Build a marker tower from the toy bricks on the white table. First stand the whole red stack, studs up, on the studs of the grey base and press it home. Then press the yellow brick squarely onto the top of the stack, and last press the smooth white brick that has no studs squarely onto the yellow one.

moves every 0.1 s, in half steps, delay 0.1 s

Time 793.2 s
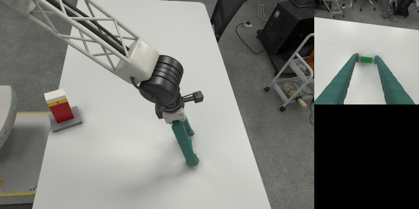C555 R553701342537593503509500400090e403543360

hold
R498482500
R494462501
R488440500
R482432501
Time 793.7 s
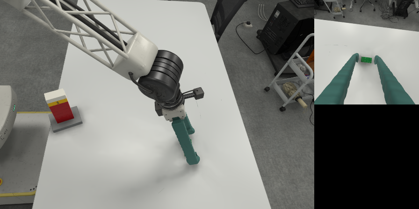C555 R552694342537593503509500400090e399541361

R470418503
R460412506
R448416506
R440426507
R434438508500500502500
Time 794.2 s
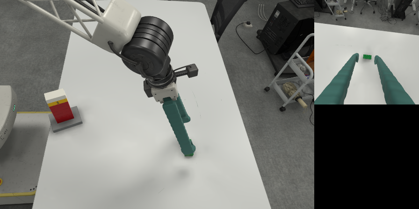C555 R541673343538593503509500400090e383532364

R436450508
R450466506
R464478506
R482490503
hold
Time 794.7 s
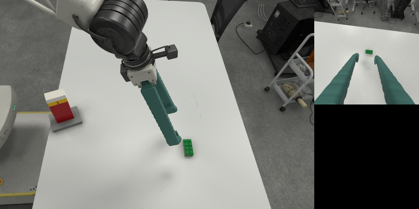C555 R530665345537593503509500400090e370527366

hold
hold
hold
hold
hold
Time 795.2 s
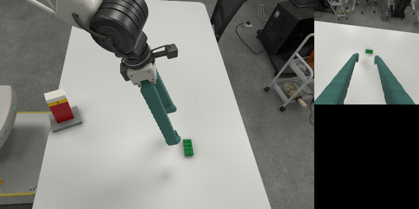C555 R530665345537593503509500400090e371527366

hold
hold
hold
hold
hold
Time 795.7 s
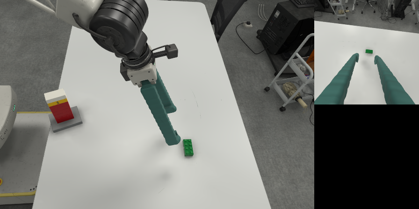C555 R530665345537593503509500400090e371527366

done
